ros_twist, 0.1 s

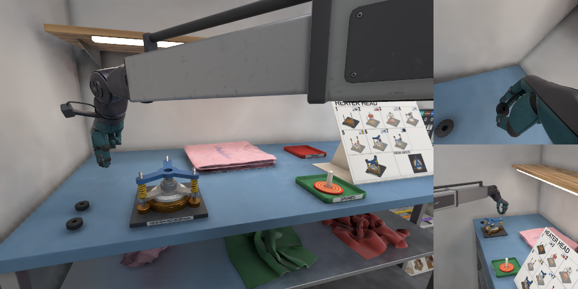R 644 627 93, -1 0 -100, 87 49 -1, 21, tips 15 28 121, 23 64 123, 6 64 123, -8 29 64, -17 31 56. Base. Camera 68 422 291, 95 -18 -26, -18 -98 2

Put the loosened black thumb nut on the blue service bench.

twist: {linear: {x: 0.008, y: 0.013, z: -0.180}, angular: {x: -0.02, y: 0.01, z: -0.27}}
gripper: {position: 0.006}
thumb: {thumb_x: 0.000, thumb_y: 0.000, thumb_z: 0.000}
index: {index_x: 0.000, index_y: 0.000, index_z: 0.000}
middle: {middle_x: 0.000, middle_y: 0.000, middle_z: 0.000}
ring: {ring_x: 0.000, ring_y: 0.000, ring_z: 0.000}
little: {little_x: 0.000, little_y: 0.000, little_z: 0.000}
cmd_vel: {linear: {x: 0.000, y: 0.000}, angular: {z: 0.00}}
